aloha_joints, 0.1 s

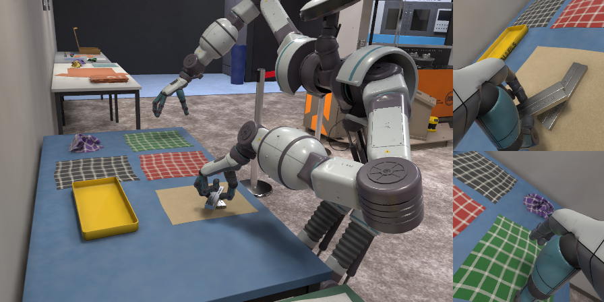R joints 34 128 -54 112 -6 10 117, 464 -690 990, 0 0 -100, 100 0 0, 119, tips 21 -14 152, 30 130 154, 6 130 155. L joints 90 53 -86 138 36 -68 59, 516 51 889, 0 -2 -100, -85 53 -1, 13, tips 24 -36 133, 26 -83 135, 9 -55 78. Torso joints 454. Base. Camera 916 1081 1433, -37 -87 -33, -93 37 4
[1.572, 0.923, -1.505, 2.411, 0.630, -1.185, 1.028, 0.11, 0.024, -0.036, 0.133, 0.026, -0.083, 0.135, 0.009, -0.055, 0.078, 0.585, 2.226, -0.937, 1.954, -0.098, 0.178, 2.038, 1.00, 0.021, -0.014, 0.152, 0.030, 0.130, 0.154, 0.006, 0.130, 0.155, 0.454, 0.000, 0.000, 0.000]

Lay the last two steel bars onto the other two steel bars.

[1.548, 0.869, -1.495, 2.428, 0.568, -1.301, 1.147, 0.00, 0.025, -0.049, 0.127, 0.028, -0.070, 0.130, 0.009, -0.056, 0.079, 0.587, 2.225, -0.938, 1.954, -0.099, 0.178, 2.037, 1.00, 0.021, -0.014, 0.152, 0.030, 0.130, 0.154, 0.006, 0.130, 0.155, 0.454, 0.000, 0.000, 0.000]
